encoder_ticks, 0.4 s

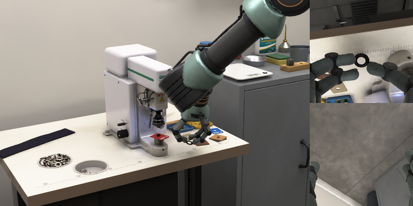R joints 25 0 83 0 -108 -90, 544 -237 96, 0 0 -100, 0 100 0, 126, tips 0 -75 146, 12 74 147, -12 74 147. L joints -7 47 91 33 -75 -52, 425 545 40, 16 23 -96, -58 81 10, 12, tips 0 16 130, 12 -16 132, -12 -11 129. Torso joints 753. Camera -1071 194 646, 91 28 -30, 29 -96 -2
2332,2047,2988,2047,824,1023,126,0,-75,146,12,74,147,-12,74,147,1970,2581,3081,2422,1199,1457,12,0,16,130,12,-16,132,-12,-11,129,753

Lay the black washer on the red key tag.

2332,2047,2987,2047,825,1023,126,0,-75,146,12,74,147,-12,74,147,1871,2633,3183,2317,1224,1728,0,0,13,128,12,-9,129,-12,-10,129,753
